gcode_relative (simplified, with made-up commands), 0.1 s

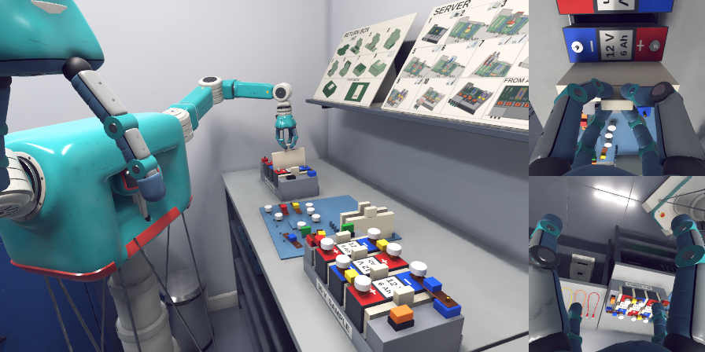R 388 -418 1275, -1 0 -100, 0 100 0, 126, tips 0 -73 123, 72 0 123, 0 72 123, -72 0 123. L 340 605 1053, 4 1 -100, 25 97 2, 17, tips 0 15 122, 15 0 123, 0 -16 122, -15 0 122. Base. Camera 587 -578 1341, -27 91 -32, 96 27 -7

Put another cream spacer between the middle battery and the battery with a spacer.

T2 G91 G1 X0.3 Y-0.9 Z-8.0 A0.0 B0.0 C0.0 S2.3
